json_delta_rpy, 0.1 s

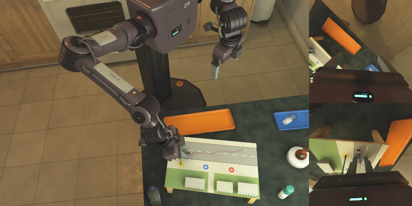R 503 -398 115, 28 32 -91, -75 66 0, 22. L 435 -89 275, 0 0 -100, 0 100 0, 110. Camera 761 -660 1007, -46 32 -83, 69 71 -11

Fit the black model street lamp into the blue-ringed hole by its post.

{"right": {"grip": 0.00}}
